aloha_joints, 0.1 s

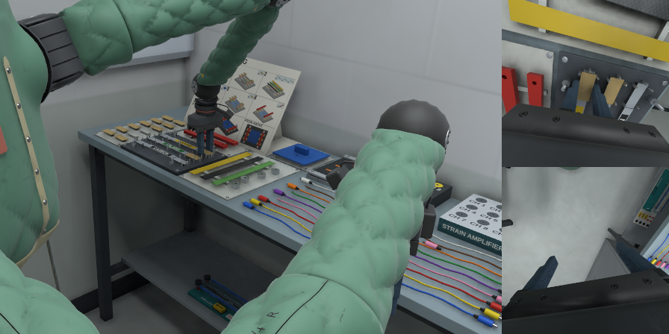R joints 82 30 -79 107 -95 98 -104, 721 -6 1072, 0 0 -100, 0 100 0, 110. L joints 113 41 117 101 -102 -46 14, 217 920 852, 0 0 -100, -54 -84 0, 24. Torso joints 723. Base. Camera 636 -672 1500, -15 91 -39, 98 19 5
[1.971, 0.723, 2.045, 1.768, -1.780, -0.810, 0.240, 0.22, 1.438, 0.523, -1.382, 1.863, -1.653, 1.715, -1.819, 1.00, 0.723, 0.000, 0.000, 0.000]

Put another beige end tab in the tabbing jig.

[1.969, 0.723, 2.049, 1.769, -1.776, -0.807, 0.238, 0.17, 1.438, 0.523, -1.382, 1.862, -1.653, 1.715, -1.819, 1.00, 0.723, 0.000, 0.000, 0.000]
